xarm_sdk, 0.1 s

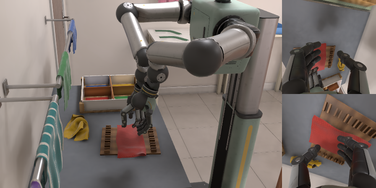R 405 22 92, 14 -9 -99, -41 90 -14, 46, tips 0 -33 145, 23 31 147, 0 31 146, -23 31 147. L 442 223 185, 37 -1 -93, 93 -4 37, 44, tips 0 32 145, 23 -30 147, 0 -30 147, -23 -30 147. Base. Camera 571 1188 800, -15 -89 -44, -99 15 3
right.set_servo_cartesian([405.2, 21.8, 91.7, -171.7, 5.0, -154.6])
right.set_gripper_position(310)
right.move_thumb(0.0, -32.8, 145.2)
right.move_index(23.0, 30.6, 146.9)
right.move_middle(0.0, 30.9, 146.5)
right.move_ring(-23.0, 30.9, 146.7)
left.set_servo_cartesian([441.6, 223.1, 185.4, 158.3, -0.2, 87.5])
left.set_gripper_position(298)
left.move_thumb(0.0, 31.6, 144.9)
left.move_index(23.0, -29.8, 146.7)
left.move_middle(0.0, -30.3, 146.6)
left.move_ring(-23.0, -30.2, 146.7)
base.move(0.0, 0.0, 0.0)

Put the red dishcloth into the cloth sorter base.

right.set_servo_cartesian([411.0, 29.7, 93.6, -173.9, 4.4, -161.9])
right.set_gripper_position(313)
right.move_thumb(0.0, -32.5, 145.2)
right.move_index(23.0, 30.5, 146.8)
right.move_middle(0.0, 30.4, 146.4)
right.move_ring(-23.0, 31.0, 146.7)
left.set_servo_cartesian([450.1, 232.7, 198.3, 158.6, -0.3, 88.2])
left.set_gripper_position(296)
left.move_thumb(0.0, 31.8, 144.8)
left.move_index(23.0, -29.9, 146.6)
left.move_middle(0.0, -30.4, 146.5)
left.move_ring(-23.0, -30.3, 146.7)
